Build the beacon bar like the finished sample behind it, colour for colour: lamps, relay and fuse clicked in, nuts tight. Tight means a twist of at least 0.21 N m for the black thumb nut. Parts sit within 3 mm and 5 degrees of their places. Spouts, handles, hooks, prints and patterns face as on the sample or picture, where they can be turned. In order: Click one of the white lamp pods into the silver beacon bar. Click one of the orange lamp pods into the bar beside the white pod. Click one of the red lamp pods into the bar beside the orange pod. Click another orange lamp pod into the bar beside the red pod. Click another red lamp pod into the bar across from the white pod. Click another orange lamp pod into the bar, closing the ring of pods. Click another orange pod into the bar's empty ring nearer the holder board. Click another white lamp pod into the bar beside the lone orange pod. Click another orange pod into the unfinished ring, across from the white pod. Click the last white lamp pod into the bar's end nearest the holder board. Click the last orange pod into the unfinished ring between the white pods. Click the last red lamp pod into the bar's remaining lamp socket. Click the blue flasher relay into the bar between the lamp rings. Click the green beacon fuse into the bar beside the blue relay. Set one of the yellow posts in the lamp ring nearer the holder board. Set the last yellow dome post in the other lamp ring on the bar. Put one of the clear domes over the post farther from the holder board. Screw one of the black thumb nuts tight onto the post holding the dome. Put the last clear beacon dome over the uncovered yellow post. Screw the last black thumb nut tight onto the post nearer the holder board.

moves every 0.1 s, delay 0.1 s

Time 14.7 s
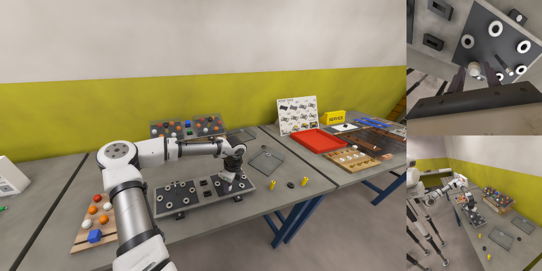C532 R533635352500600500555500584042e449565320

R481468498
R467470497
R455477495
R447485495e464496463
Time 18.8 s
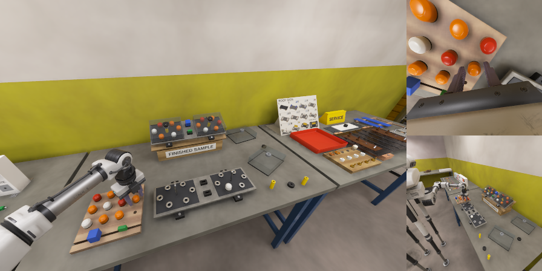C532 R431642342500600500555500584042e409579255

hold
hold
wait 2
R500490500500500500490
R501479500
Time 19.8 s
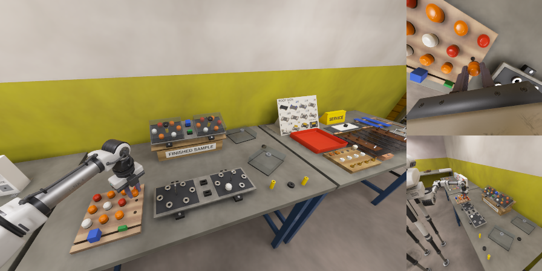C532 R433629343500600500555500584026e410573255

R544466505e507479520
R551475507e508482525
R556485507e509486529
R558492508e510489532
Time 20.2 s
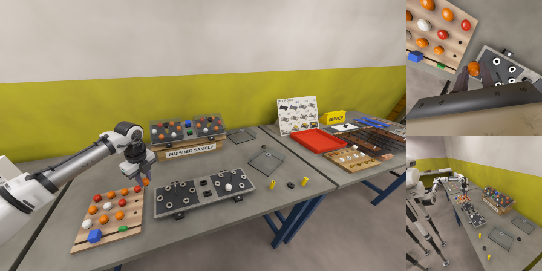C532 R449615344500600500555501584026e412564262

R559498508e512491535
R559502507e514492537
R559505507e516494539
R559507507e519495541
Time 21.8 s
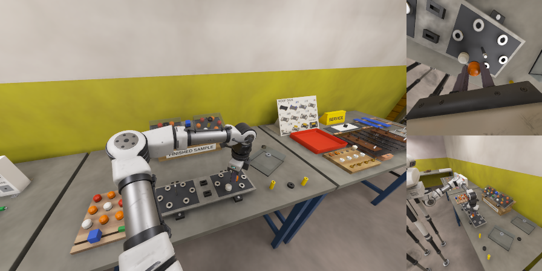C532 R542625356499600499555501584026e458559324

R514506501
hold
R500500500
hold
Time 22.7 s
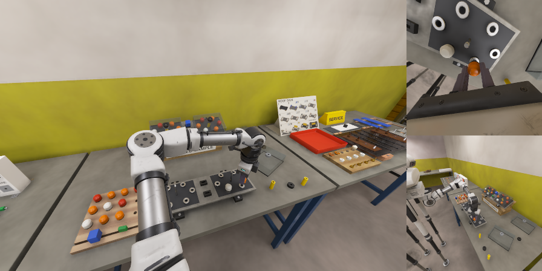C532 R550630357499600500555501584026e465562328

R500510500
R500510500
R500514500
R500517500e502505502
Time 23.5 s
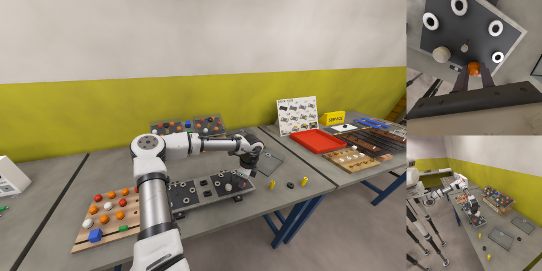C532 R550636357500600501555500584026e465565329

R499499500
hold
hold
R500499500499500500516
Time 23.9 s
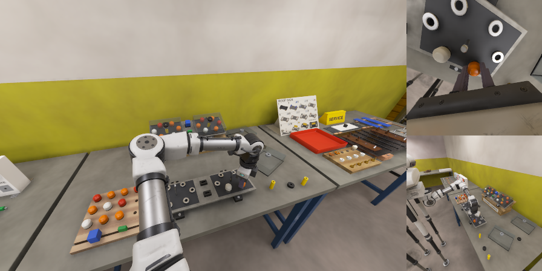C532 R550636357500600500555500584026e464565328

hold
R500500501
hold
hold
hold
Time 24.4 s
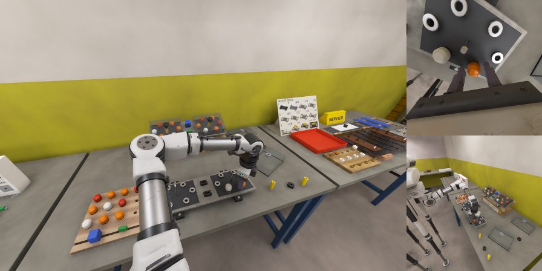C532 R550636357500600500555500584042e465565328

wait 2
R500490500
R499479500
R492467500500499500500e492481491
R482462499500498500500
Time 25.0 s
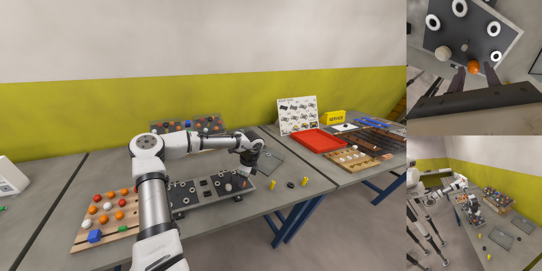C532 R550632357500600500555500584042e465563328

R466465499500497500500
R454474499500496500500
R445484500500495500500e459492471
R442491500500495501500e459493468
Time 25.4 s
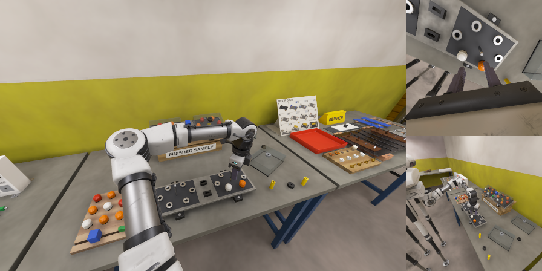C532 R538618357500600500551500586042e455557321

R441497499500495501500e460498467
R441500499500496500500e461503466
R441503499499496500500e464506466
R441505499499495500500e467506465
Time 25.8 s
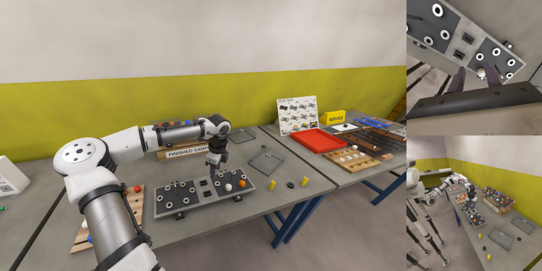C532 R515616356500600500546499589042e438556307

R441506499500495501500e471506465
R441506499500495501500e473507465
R441507499500495501500e476509466
R441507499500495500500e479508466
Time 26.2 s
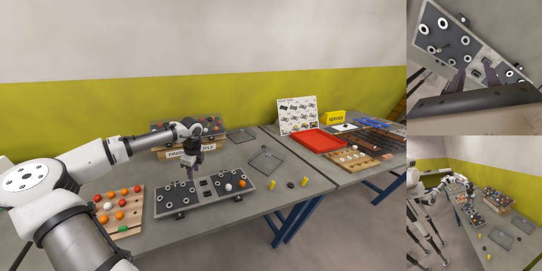C532 R491618356500600500540500592042e426559293

R441507499500496500500e482508468
R442507499500496500500e485508471
R442508499500495500500e487508473
R442509499500495500500e489508475
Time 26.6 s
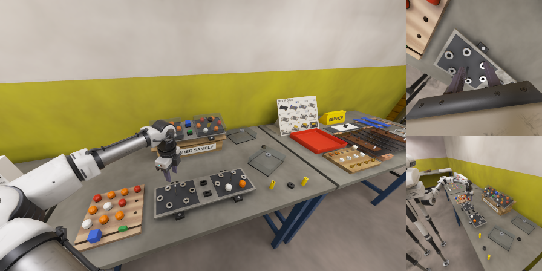C532 R467621356500600500534500594042e418562280

R441509500500495501500e491509478
R442511499500496501500e492510480
R445513499500496501500e493511483
R449515499500496500500e495509488
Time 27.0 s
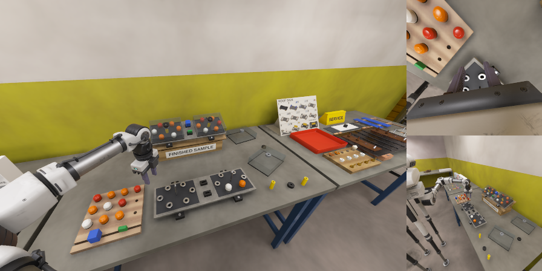C532 R444625356500600500528500596042e414566270

R462516499500496500500e496510491
R475515500e497510495
R489510500500499501500e499505500
hold
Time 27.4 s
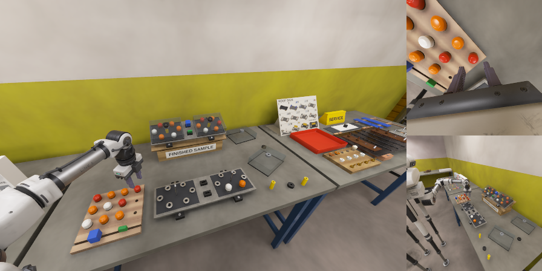C532 R428631355501600500523500597042e412570266

R500500500
hold
hold
R501507500
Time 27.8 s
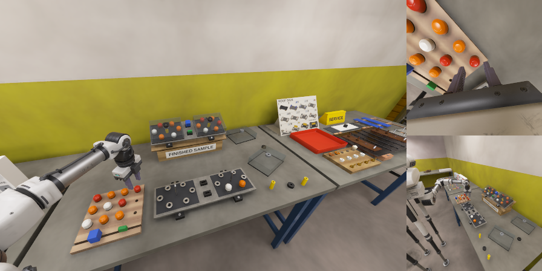C532 R426632355500600500523500597042e412570266

R501515500
R501521500
R500521501
R500518500
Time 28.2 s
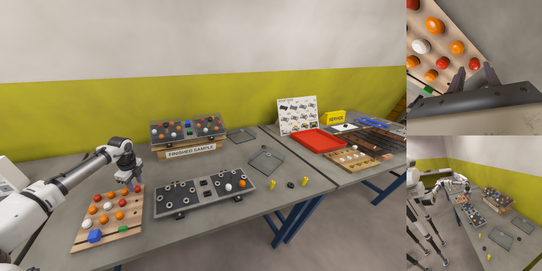C532 R427638355500600500523500597042e411573266

R500513500
hold
R500502500
R500500500
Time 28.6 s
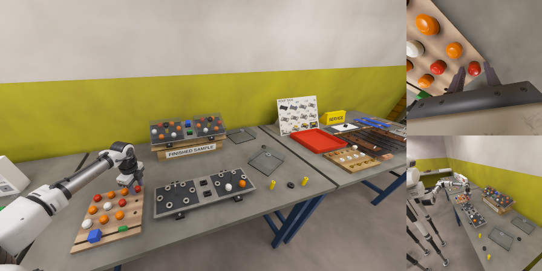C532 R427642355500600500523500597042e411576267

R500500500500500500477
hold
hold
hold
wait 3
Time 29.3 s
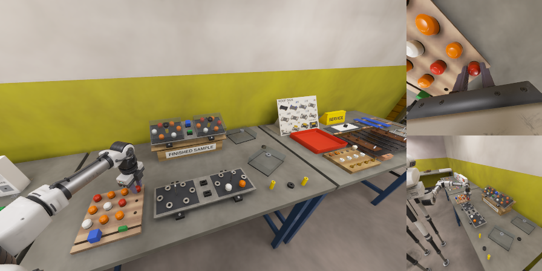C532 R427642355500600500523500597027e411576267

hold
R501491500500500500490
R504481500e502486501
R518473502
R534472504
R547475506
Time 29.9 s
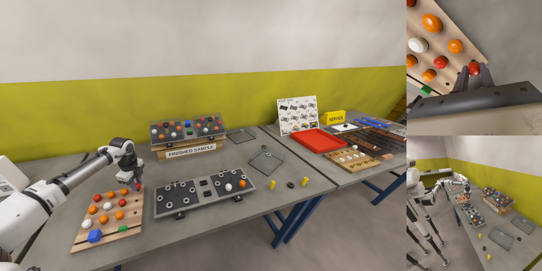C532 R429636356500600500523500597026e412572267

R554480507e508486520
R558484507e510486524
R559487507e512488527
R559489507e513491529
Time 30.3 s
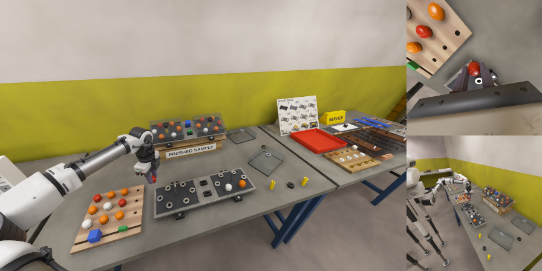C532 R450628358499600500523500597026e415567275

R559490506e515491530
R560490507e518491533
R560491507e521492535
R560492507e523492535
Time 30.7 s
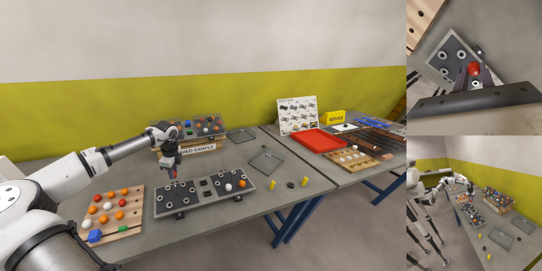C532 R474623361499600500523501597026e421563287

R559492507e526492535
R560492507e529492535
R560492507e532493535
R560493507e534494534
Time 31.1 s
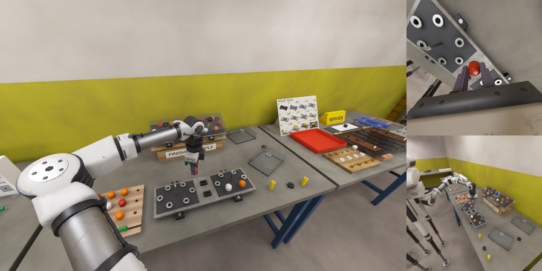C532 R498620363499600499523501597026e432559302

R560494507e537496533
R560495507501500499500e540497532
R560497507e542498530
R560499507e544499528
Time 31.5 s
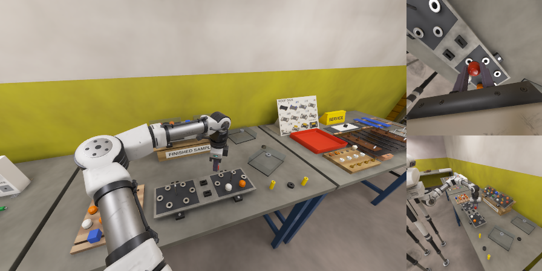C532 R522617366500600499523501597026e447557316

R559504506e547502527
R556512506e545507524
R549519506e542511521
R534523504
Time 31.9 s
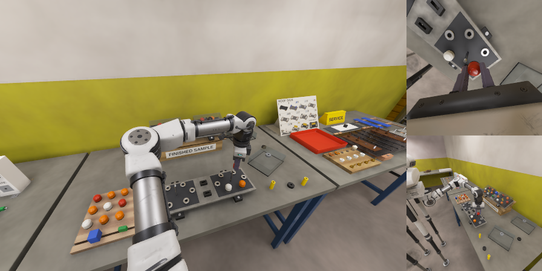C532 R546619368500600500522500597026e466558327

R518522502
R506514501
hold
hold
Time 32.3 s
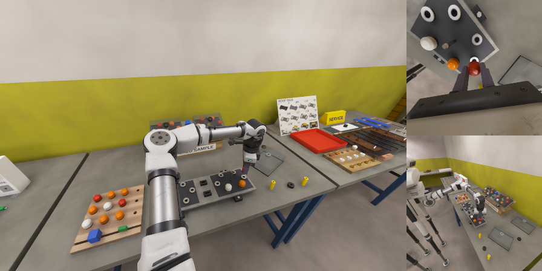C532 R555627370500600500522500597026e474563331

hold
R499506500
R499512499
R500514499
R500512500
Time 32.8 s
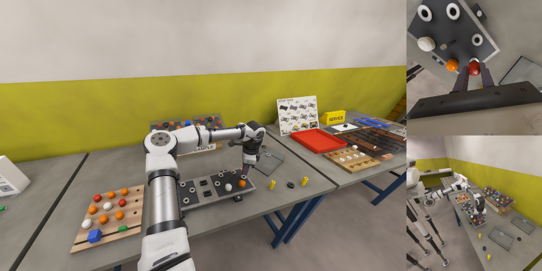C532 R555630369500600500523500597026e473564331

R500510500
R500511500
R500513500e501503501
R499517500
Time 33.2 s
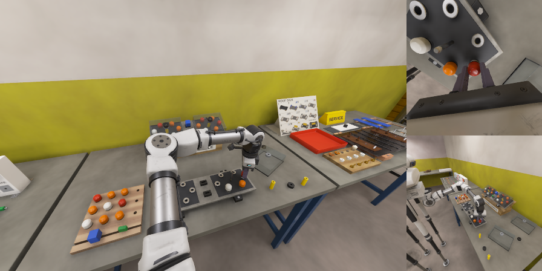C532 R555634369500600500523500597026e473566332

R499516500
R499517500
R499509500
R499501500
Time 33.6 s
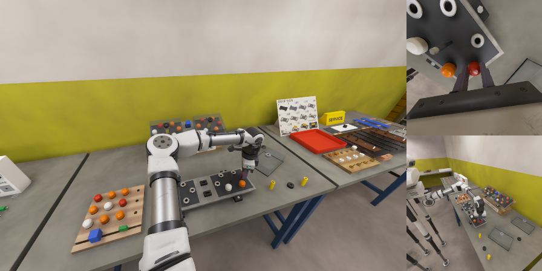C532 R556636370500600500523499597026e474567333

R499499500
hold
hold
R499498500
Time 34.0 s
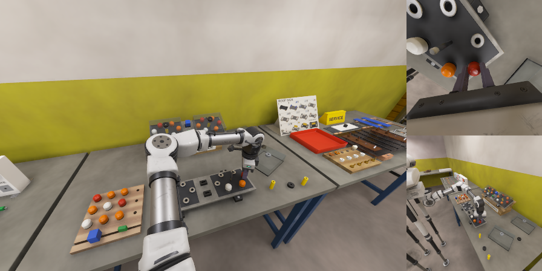C532 R555635369500600500522500597026e473567332

R499497500
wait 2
R499498500499500501516
R499499500
hold
R500500500
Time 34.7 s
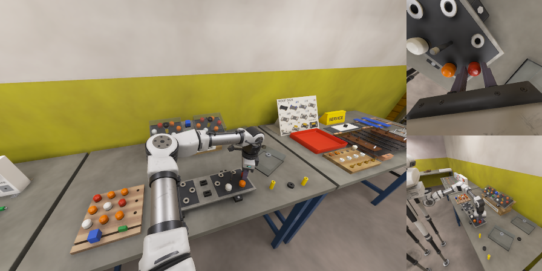C532 R555635369500600500522500597039e473567332

R501500500500500500500
hold
hold
hold
hold
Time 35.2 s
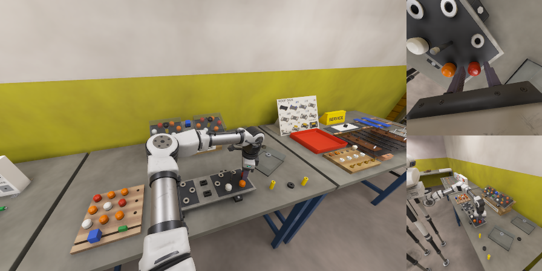C532 R555635369500600500522500597042e474567332

R500491499
R499481499e499488497
R493468498e493481493
R484461495500501500500e485479489
R470463490e472481484
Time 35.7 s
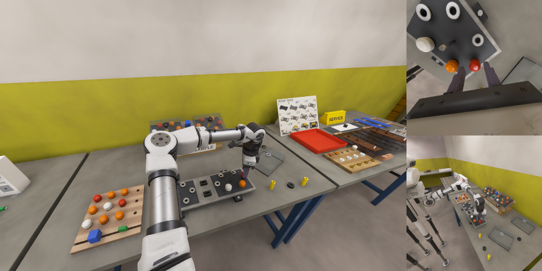C532 R554629369500600500522500597042e473563331

R458472486500502500500e462484479
R450481484500502500500e456489475
R447488482499502500500e455493472
R446494482499502500500e454496469
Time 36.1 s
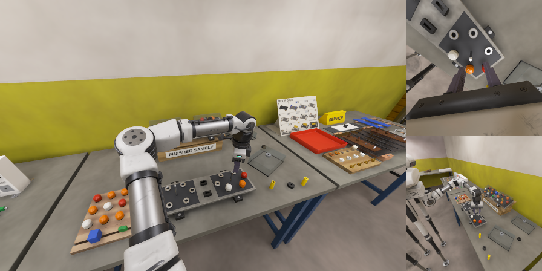C532 R540616364500600501525499597042e459556323

R446497482e456499467
R445500482500502501500e457501464
R445502482499502501500e460504463
R445503482499502500500e462505460
